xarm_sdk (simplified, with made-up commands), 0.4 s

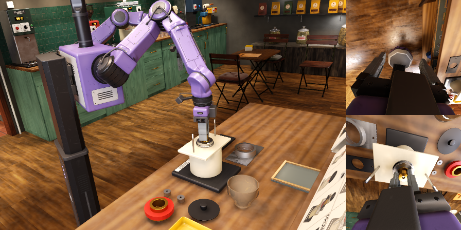R 267 -542 164, 0 0 -100, -75 -66 0, 23. L 585 36 254, 0 0 -100, 0 -100 0, 94. Base. Camera -286 -1294 633, 46 80 -38, 85 -52 -8
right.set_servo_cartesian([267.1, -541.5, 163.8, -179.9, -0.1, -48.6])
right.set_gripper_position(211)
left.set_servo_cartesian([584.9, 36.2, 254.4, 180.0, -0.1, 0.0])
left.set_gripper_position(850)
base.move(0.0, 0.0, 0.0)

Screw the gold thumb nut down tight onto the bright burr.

right.set_servo_cartesian([269.1, -543.7, 163.7, -180.0, -0.1, -107.2])
right.set_gripper_position(3)
left.set_servo_cartesian([585.4, 35.5, 253.7, 180.0, 0.0, 0.0])
